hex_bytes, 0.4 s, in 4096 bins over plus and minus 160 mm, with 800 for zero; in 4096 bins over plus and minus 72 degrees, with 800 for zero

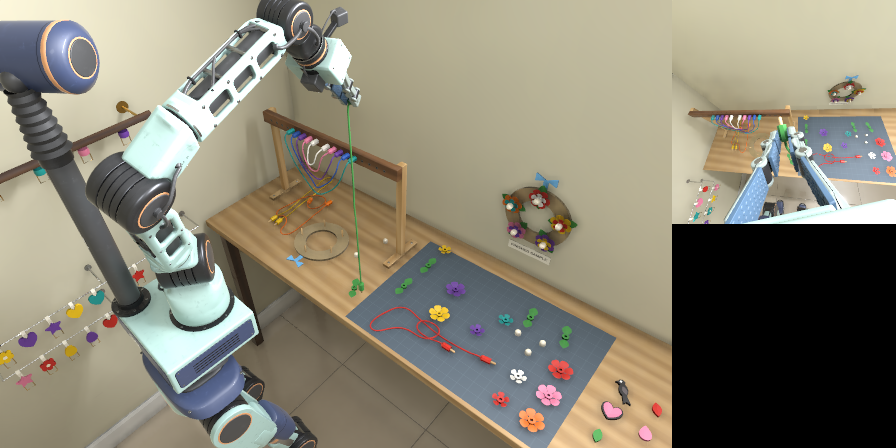R -7 453 941, 32 76 56, 88 -2 -48, 14. Base. Camera 1123, -5 65 76, 100 7 0

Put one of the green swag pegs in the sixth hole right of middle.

7FF79380F8527D67E8FFF800800800
